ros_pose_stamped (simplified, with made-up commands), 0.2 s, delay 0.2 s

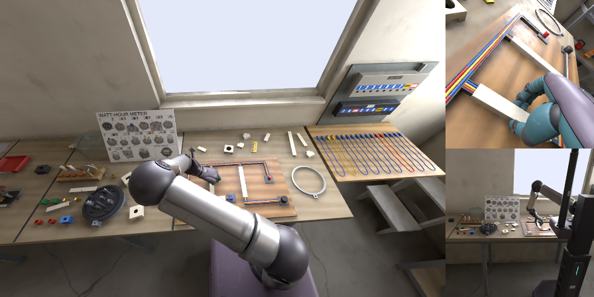R 447 179 876, 0 -2 -100, -1 -100 2, 17, tips 14 30 123, 21 62 125, 7 62 124, -10 43 56, -22 42 51. Base. Head -4 51. Camera 15 150 1673, 63 -5 -77, -7 -100 0
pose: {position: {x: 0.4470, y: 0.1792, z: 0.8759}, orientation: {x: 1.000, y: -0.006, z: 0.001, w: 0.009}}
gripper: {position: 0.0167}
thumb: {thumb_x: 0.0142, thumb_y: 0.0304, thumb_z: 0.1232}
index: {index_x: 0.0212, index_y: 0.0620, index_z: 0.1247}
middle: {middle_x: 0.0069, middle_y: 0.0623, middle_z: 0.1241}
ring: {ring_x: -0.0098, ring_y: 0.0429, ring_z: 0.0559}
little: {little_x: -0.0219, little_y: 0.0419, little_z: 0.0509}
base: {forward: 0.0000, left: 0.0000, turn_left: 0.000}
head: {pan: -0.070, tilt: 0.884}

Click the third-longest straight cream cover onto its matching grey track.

pose: {position: {x: 0.4463, y: 0.1802, z: 0.8876}, orientation: {x: 1.000, y: -0.001, z: -0.003, w: 0.011}}
gripper: {position: 0.0258}
thumb: {thumb_x: 0.0138, thumb_y: 0.0248, thumb_z: 0.1235}
index: {index_x: 0.0205, index_y: 0.0676, index_z: 0.1250}
middle: {middle_x: 0.0074, middle_y: 0.0680, middle_z: 0.1244}
ring: {ring_x: -0.0100, ring_y: 0.0425, ring_z: 0.0559}
little: {little_x: -0.0214, little_y: 0.0415, little_z: 0.0509}
base: {forward: 0.0001, left: 0.0000, turn_left: 0.000}
